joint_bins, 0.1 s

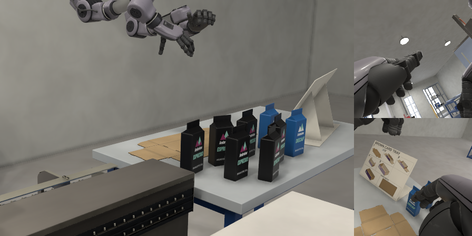R joints 46 -4 61 37 -79 -22, 672 -83 1166, -16 40 -90, 83 56 10, 96, tips 15 -12 123, 26 105 124, 5 106 125, -16 106 122, -40 102 103. L joints 23 -10 86 67 -34 -63, 694 31 1237, 70 -54 -47, -43 21 -88, 0, tips 65 -96 80, 24 -81 105, 5 -84 111, -14 -79 106, -33 -68 91. Torso joints 697. Base. Camera 1880 -1417 1354, -65 72 -24, 74 67 3

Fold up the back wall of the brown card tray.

128 128 128 128 128 128 255 128 128 128 128 128 128 128 128 128 128 128 128 128 128 128 133 127 126 105 114 152 0 128 128 128 128 128 128 128 128 128 128 128 128 128 128 128 128 128 128 128
